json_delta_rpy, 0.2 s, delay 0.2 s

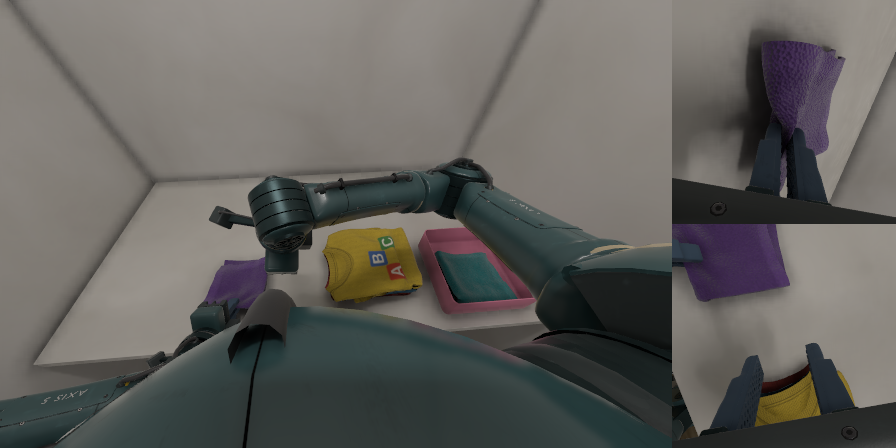R 368 22 961, 40 11 -91, 91 -18 37, 38. L 341 164 820, 76 -12 -64, 63 -10 77, 7. Base. Head -14 50. Camera 104 -19 1334, 62 -16 -77, -24 -97 0

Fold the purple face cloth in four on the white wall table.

{"left": {"position": {"x": -0.3, "y": 0.0, "z": -0.3}, "grip": 0.24}}
